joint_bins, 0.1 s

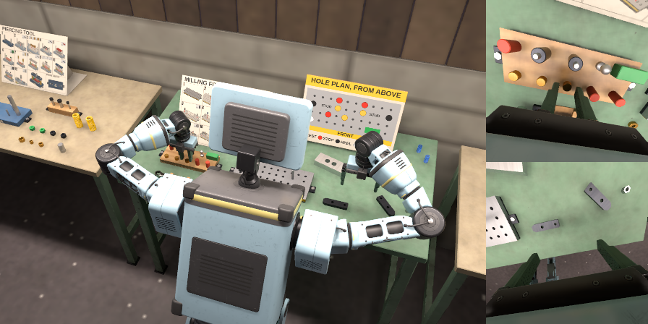R joints 135 73 -75 124 111 -111 56, 377 -342 184, -1 0 -100, 0 -100 0, 110. L joints 124 76 -89 116 -88 93 -141, 440 392 50, 0 0 -100, -3 -100 0, 31. Torso joints 345. Base. Camera -763 -315 1468, 64 24 -73, 31 -95 -4

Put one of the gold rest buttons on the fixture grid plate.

128 128 128 128 128 128 128 255 127 128 127 128 127 126 128 71 128 128 128 128
